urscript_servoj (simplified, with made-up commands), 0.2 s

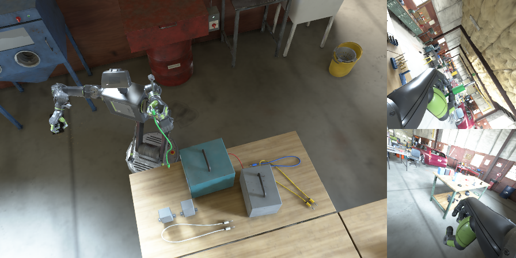R joints 52 78 -11 137 71 -90 72, 403 -303 337, 34 24 -91, 91 -34 25, 16, tips 17 25 106, 17 68 107, 6 44 74, -10 40 66, -22 39 59. L joints 129 38 -29 72 8 -89 102, 394 474 872, 97 0 25, 0 -100 -1, 0, tips 17 -36 106, 19 -53 108, 7 -45 63, -10 -43 56, -21 -41 51. Torso joints 446. Base. Camera 1013 973 2040, -46 -22 -86, -35 94 -6
right: servoj([0.9033, 1.3669, -0.1868, 2.3865, 1.2437, -1.5632, 1.2573])
right: rq_move(213)
right: set_thumb([0.017, 0.025, 0.106])
right: set_index([0.017, 0.068, 0.107])
right: set_middle([0.006, 0.044, 0.074])
right: set_ring([-0.010, 0.040, 0.066])
right: set_little([-0.022, 0.039, 0.059])
left: servoj([2.2478, 0.6693, -0.4981, 1.2621, 0.1383, -1.5595, 1.7796])
left: rq_move(255)
left: set_thumb([0.017, -0.036, 0.106])
left: set_index([0.019, -0.053, 0.108])
left: set_middle([0.007, -0.045, 0.063])
left: set_ring([-0.010, -0.043, 0.056])
left: set_little([-0.021, -0.041, 0.051])
set_torso([0.446])
set_base([0.000, 0.000, 0.0000])

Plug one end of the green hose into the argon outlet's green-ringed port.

right: servoj([0.9079, 1.3638, -0.1890, 2.3882, 1.2429, -1.5678, 1.2586])
right: set_thumb([0.017, 0.025, 0.107])
right: set_index([0.018, 0.069, 0.108])
right: set_middle([0.006, 0.044, 0.075])
right: set_little([-0.021, 0.039, 0.059])
left: servoj([2.2483, 0.6705, -0.4973, 1.2612, 0.1393, -1.5591, 1.7783])
left: set_thumb([0.020, -0.054, 0.095])
left: set_index([0.023, -0.036, 0.096])
left: set_middle([0.007, -0.044, 0.064])
left: set_ring([-0.010, -0.042, 0.056])
set_base([0.023, -0.034, 0.0000])
